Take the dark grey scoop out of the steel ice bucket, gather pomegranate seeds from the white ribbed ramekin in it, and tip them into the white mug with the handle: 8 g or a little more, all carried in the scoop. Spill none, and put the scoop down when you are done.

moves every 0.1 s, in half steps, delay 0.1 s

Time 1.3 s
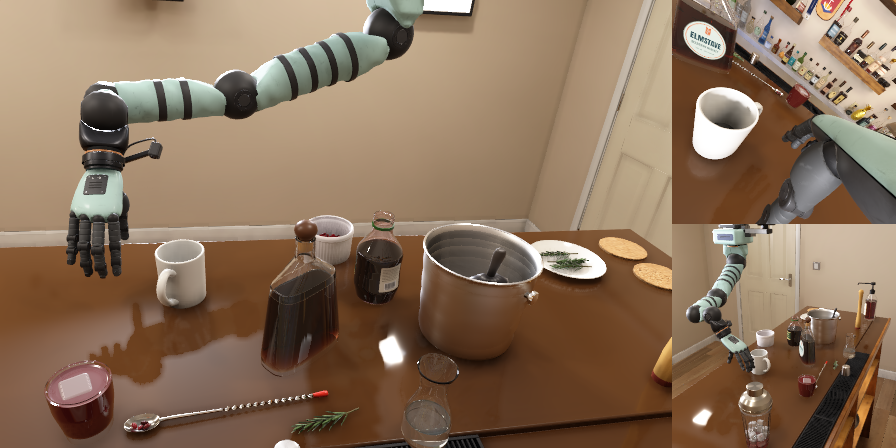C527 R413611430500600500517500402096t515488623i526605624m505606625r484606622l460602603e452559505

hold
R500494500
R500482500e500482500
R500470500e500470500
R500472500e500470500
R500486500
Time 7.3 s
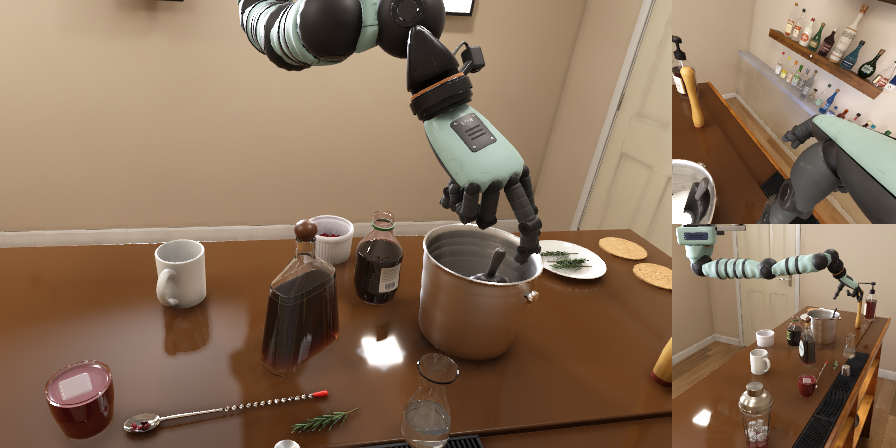C527 R548560375515597519560506420096t515488623i526605624m505606625r489540566l473537560e485522446

B485451563
B487456556
B488462548
B490469540
B492476530
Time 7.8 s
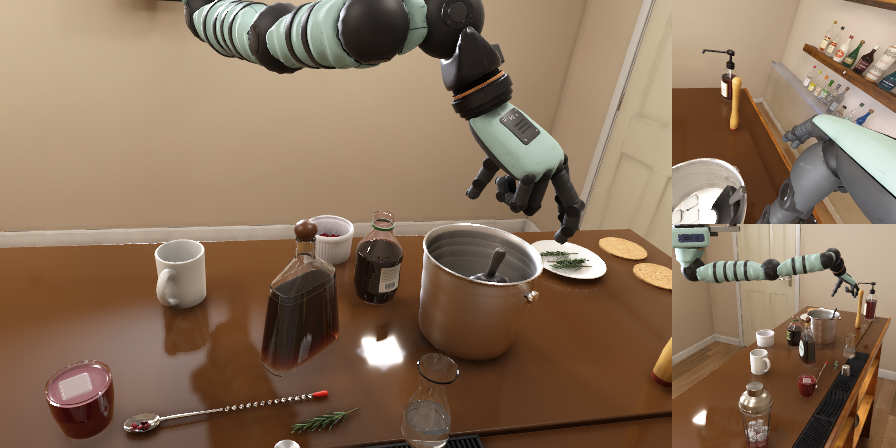C527 R560559385510597522576506436096t515488623i526605624m505606625r489540566l473537560e482522440

B493484521
B495493511
hold
hold
hold
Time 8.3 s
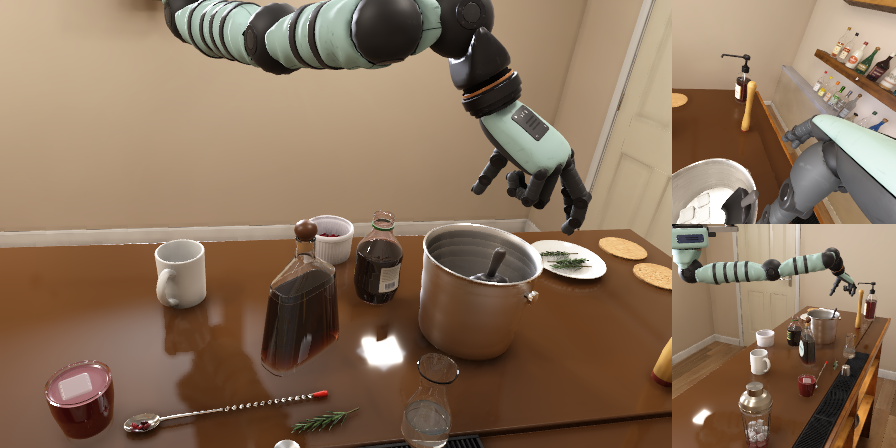C527 R563559390509597523581506441096t515488623i526605624m505606625r489540566l473537560e481522439

hold
R499506502503502499500
R501512503507506499500
R502522505511510501500
R502528508513514501500
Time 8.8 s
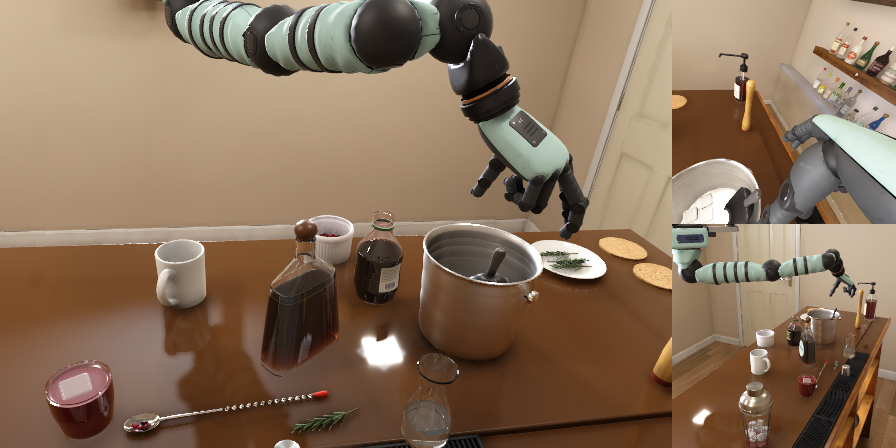C527 R563561390510596526579508439096t515488623i526605624m505606625r489540566l473537560e481523439

R501536510516518500500
R500536509516518500500
R500534509515516502500
R498532508515516502500
R499524506512512500500
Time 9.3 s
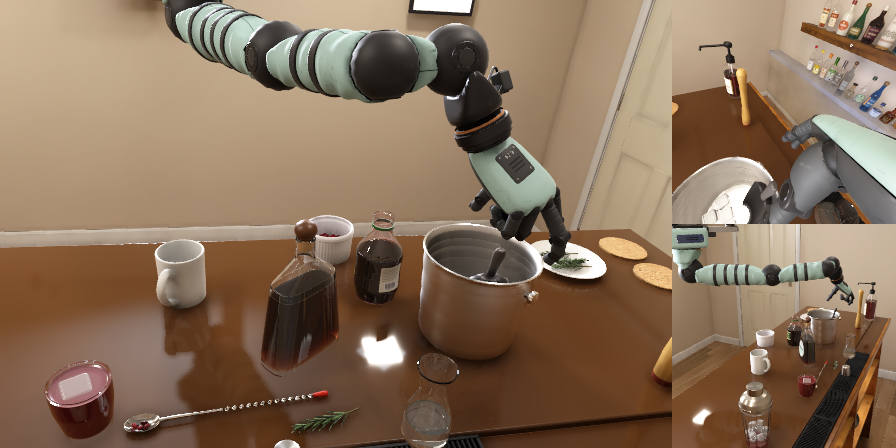C527 R563571393515591539567520429096t515488623i526605624m505606625r489540566l473537560e481529439

R501516503507508499500
hold
R499502502
hold
R500500500
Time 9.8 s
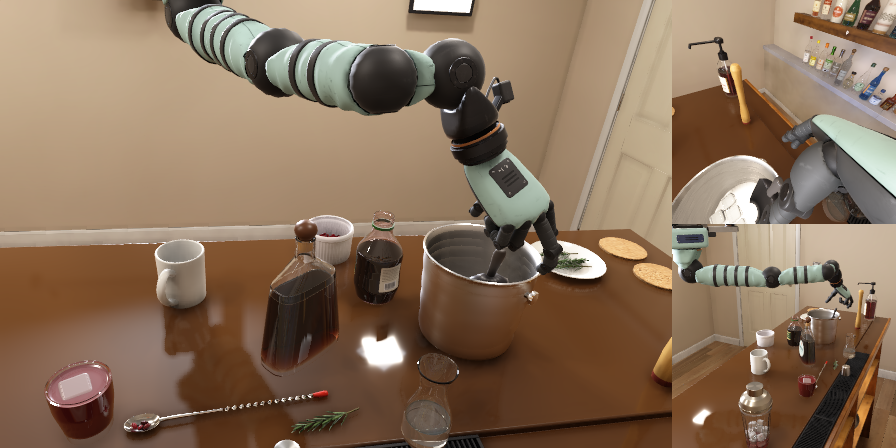C527 R563574394517589542565522427096t515488623i526605624m505606625r489540566l473537560e481531439

Rt500502501i500499501m500498500
R500502500t500505501i500495501m500495500
R497508501t500508501i499492501m500492500
R496512500t500510501i499491500m500490500
R496516500t500510500i500494499m500489500
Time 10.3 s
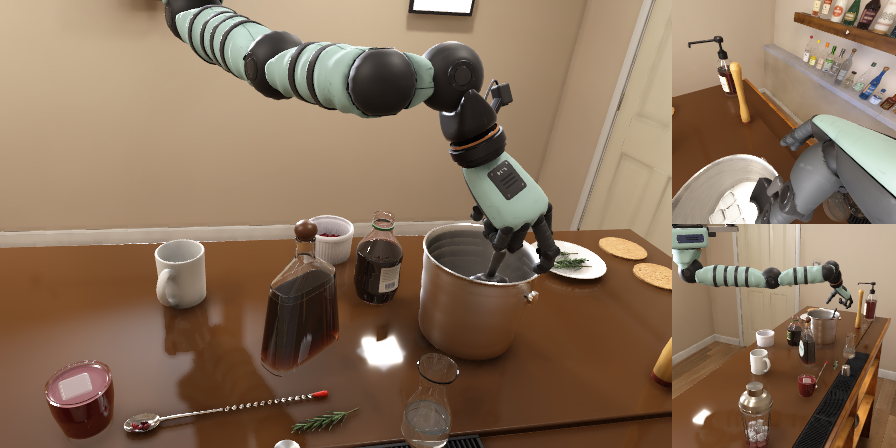C527 R563575394517589542564522427086t515496624i525595627m505598625r489540566l473537560e481532439

R495518502t500511500m500489500
R495518502t500511500i500496499m500489500
R496516500t500511500i499493499m500489500
R496516503t500511500i499491500m500489500
R498514503t500511500i499490500m500489500
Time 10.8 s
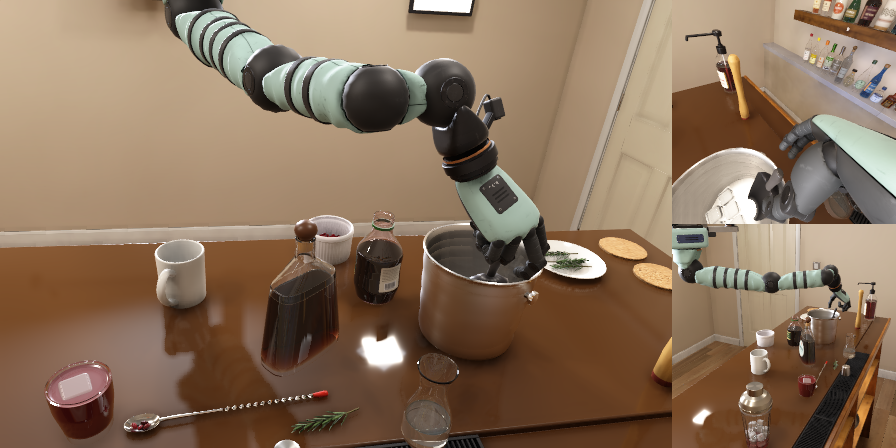C527 R562579394517589542565522427059t515511624i524587625m505583625r489540566l473537560e480536439

R500512504t500510500i499490500m500489500
R500514504t500509500i499489500m500490500
R500514504t500507500i499489500m500495500
R500512504t500503500i500495500m500496500
R502512505t500503500i500495500
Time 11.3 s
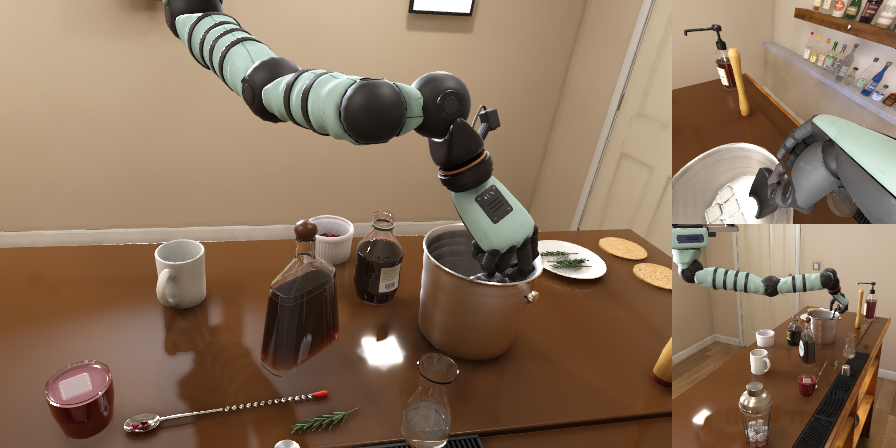C527 R561583395517589542565522427030t515524625i523571626m505569625r489540566l473537560e480541440

R503512504t500506499i500496499m500495499r500500499l500500499
R501512503t500501500i500498500m500499500r500501500l500500499
R499510502m500501500l500500501
R499506502r500500501l500500501
hold
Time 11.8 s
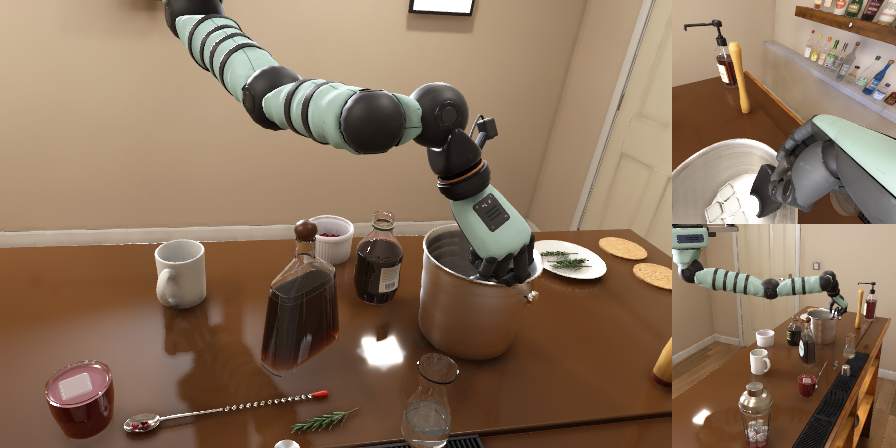C527 R562586396517589542565522427026t515526624i522568625m505567625r489540566l473537560e479544441

hold
R500500500
hold
Rt500503500i500498500m500498500
Rt500506500i499494500m500495500
hold
Rt500505500i499494500m500495500
Rt500505500i499494500m500495500
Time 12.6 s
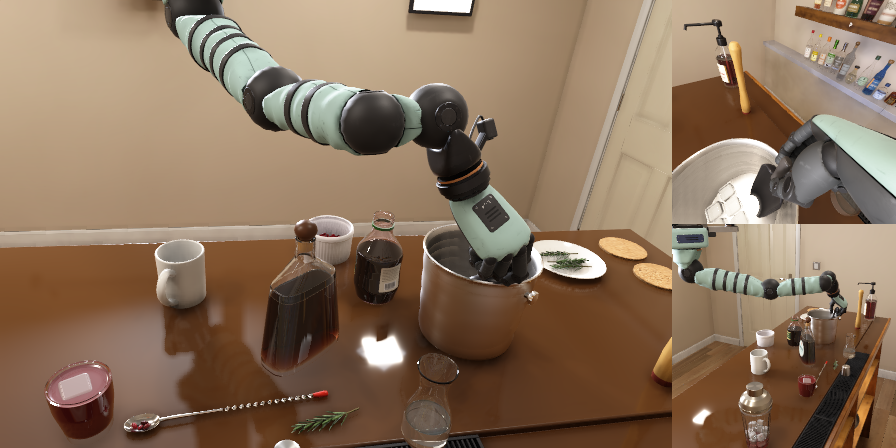C527 R562586396517589542565522427016t515531625i522563626m505563625r489540566l473537560e479544441

Rt500505500i499494500m500495500
Rt500505500i499494500m500495500
Rt500500499i500498500m500495500
Rt500500499i500499499m500495500
Rm500495500
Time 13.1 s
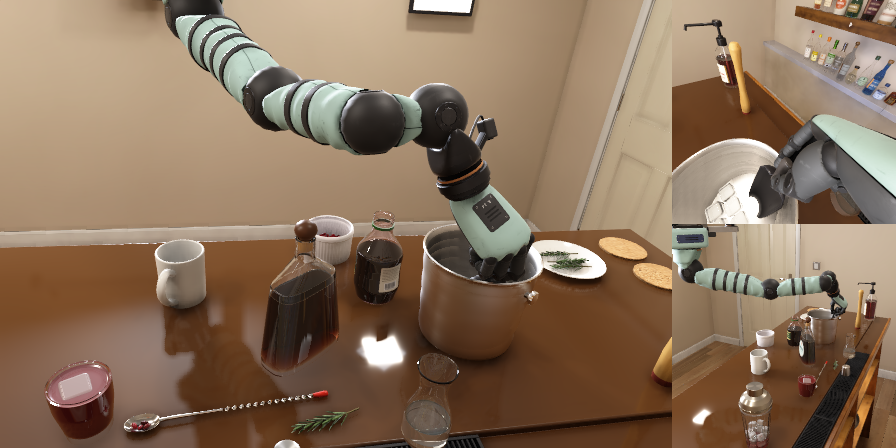C527 R562586396517589542565522427007t515534625i521558626m505555625r489540566l473537560e479544441

Rt501507498i499494498m500498498r500500499l500500499
R500500500t501517495i499490497m500496496r500500497l500500498
Rt502524492i499486496m500493495l500500497
Rt503523491i499487495m500492496r500500497
Ri499486495m500491496r500500497l500500497
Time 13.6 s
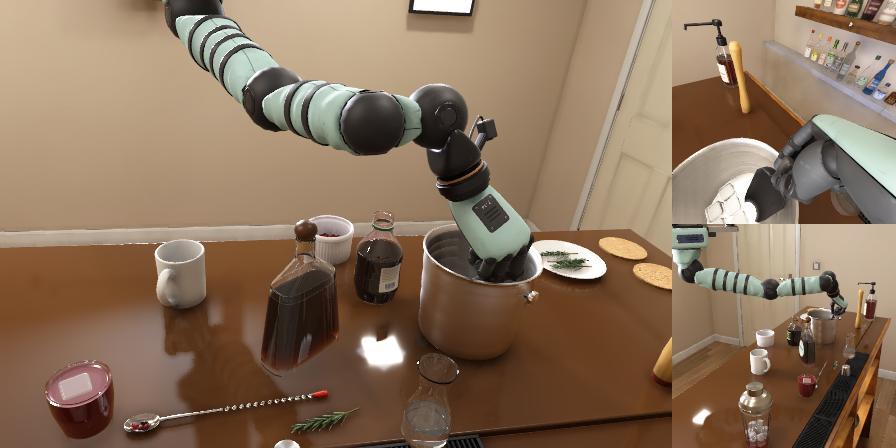C527 R562586397517589542565522427002t514537624i521556626m505554624r489540564l473538558e479545441

Ri499485494r500500497
Rr500500497l500500498
Rt504520492r500500497l500500498
hold
Rr500501497l500501498
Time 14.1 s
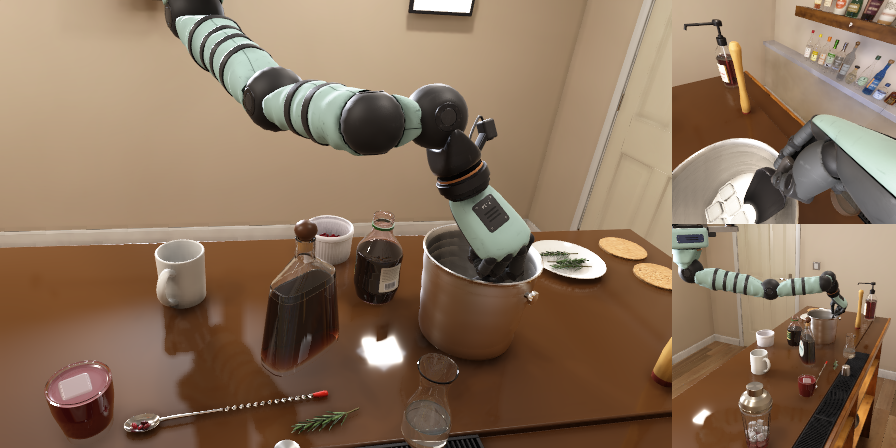C527 R562586396517589542565522427002t514538624i521556626m505553625r489540559l473538554e479545441

R500496500
R500490500
R500476500r500501499l500501498
R500464500
R501450498
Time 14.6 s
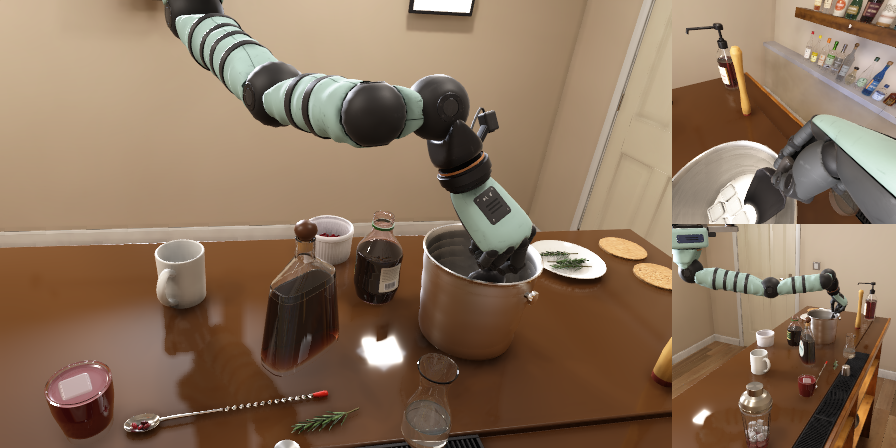C527 R562582397517589542564522427002t515537624i521556626m505553625r488542556l473539552e480543440

R501440498
R504428497500504500500
R505420496501506498500
R508412493501510498500
R507406488501516498500
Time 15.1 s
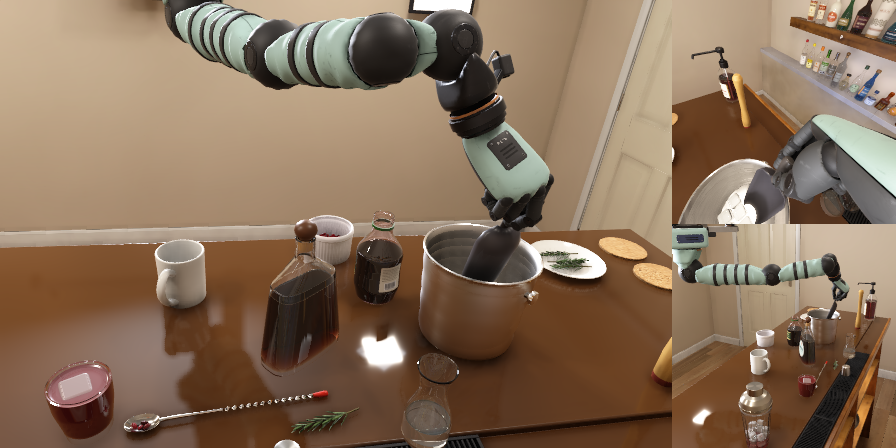C527 R563561395520589541561522424002t515537624i521556626m505553625r488542556l472539551e481523439

R506408478500520496500
R500416468501524494500
R495434456501528494500
R489452446500530496500i499484493m500492496r500501499l500501500
R486474439502532497500t504522491
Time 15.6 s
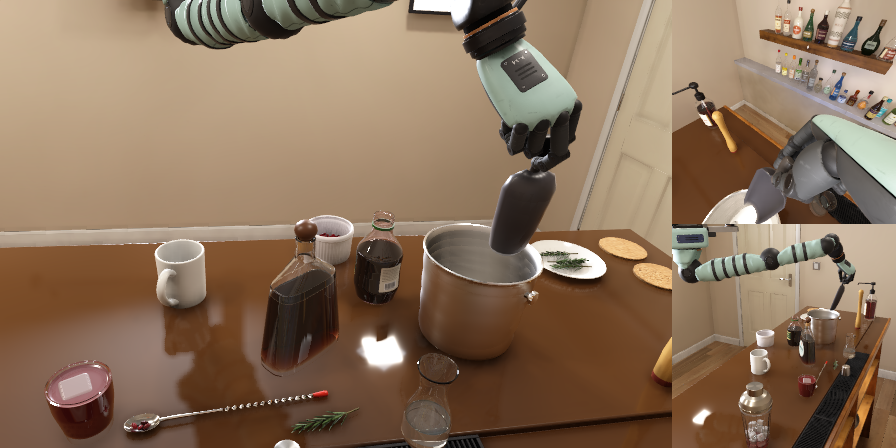C527 R563541386532588536544520413002t515537624i521556626m505553625r488542556l472539551e480510439

R487490438503532495500t504525490i499482492m500490495r500501500
R485504437503532495500t505528487i498481491m500488494
R484510434502532497500t505529486i498480490m500488493
R483510433502532497500
R482510437501532494500i498480491
